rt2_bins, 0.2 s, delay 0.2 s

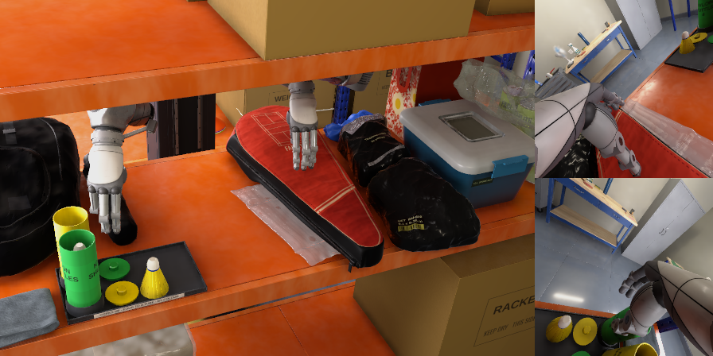R 775 -580 225, 6 -4 -100, 86 -50 7, 50, tips 13 17 134, 25 83 136, 6 84 136, -11 43 71. L 680 -63 186, 0 0 -100, -92 40 0, 104, tips 9 10 133, 25 -112 135, 6 -113 135, -11 -113 131. Base. Camera 1847 -939 1064, -69 47 -55, 53 84 5

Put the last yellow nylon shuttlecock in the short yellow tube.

0 130 141 101 128 128 128 131 128 128 128 128 128 128 128 128 128 128 128 128 128 128 128 128 128 128 0 128 128 128 128 128 128 128 128 128 128 128 128 128 128 128
